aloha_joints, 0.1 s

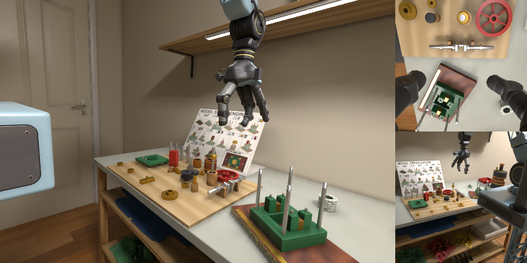R joints 4 26 1 108 0 50 3, 660 -32 1051, -7 1 -100, 99 -11 -7, 83, tips 0 -60 176, 30 125 157, 0 46 178, -30 125 157. Torso joints 546. Camera 132 -349 1096, 73 66 -15, 68 -74 5
[0.073, 0.455, 0.020, 1.883, 0.000, 0.872, 0.056, 0.54, 0.000, -0.060, 0.176, 0.030, 0.125, 0.157, 0.000, 0.046, 0.178, -0.030, 0.125, 0.157, 0.546]

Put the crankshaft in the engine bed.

[0.037, 0.465, -0.042, 1.900, 0.070, 0.851, 0.310, 0.42, 0.000, -0.051, 0.176, 0.030, 0.124, 0.157, 0.000, 0.034, 0.178, -0.030, 0.124, 0.157, 0.547]
